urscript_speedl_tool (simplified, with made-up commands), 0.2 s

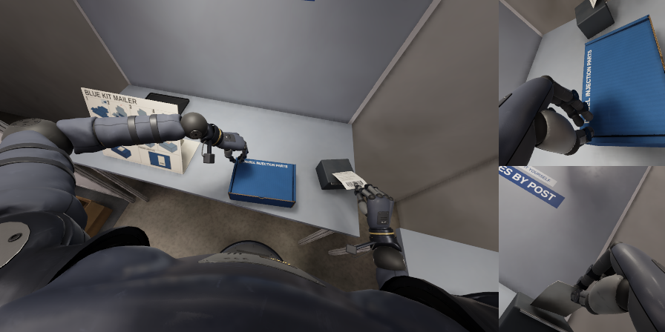R 372 528 234, -4 41 91, -2 -91 41, 0, tips 15 41 125, 17 52 126, 6 44 67, -10 42 59, -22 41 53. L -47 530 348, 0 100 0, -96 0 -29, 6, tips 15 -37 124, 23 -57 125, 6 -58 125, -10 -40 66, -22 -39 59. Base. Camera 668, 0 86 52, 100 0 0

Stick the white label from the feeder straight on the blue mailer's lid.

right: speedl(in_tool([0.000, 0.064, -0.072, 0.00, 0.00, 0.00]), a=5)
right: rq_move(255)
right: set_thumb([0.000, 0.000, 0.000])
right: set_index([0.000, 0.000, 0.000])
right: set_middle([0.000, 0.000, 0.000])
right: set_ring([0.000, 0.000, 0.000])
right: set_little([0.000, 0.000, 0.000])
left: speedl(in_tool([0.000, 0.000, 0.000, 0.00, 0.00, 0.00]), a=5)
left: rq_move(240)
left: set_thumb([0.000, 0.000, 0.000])
left: set_index([0.000, 0.000, 0.000])
left: set_middle([0.000, 0.000, 0.000])
left: set_ring([0.000, 0.000, 0.000])
left: set_little([0.000, 0.000, 0.000])
set_base([0.000, 0.000, 0.00])
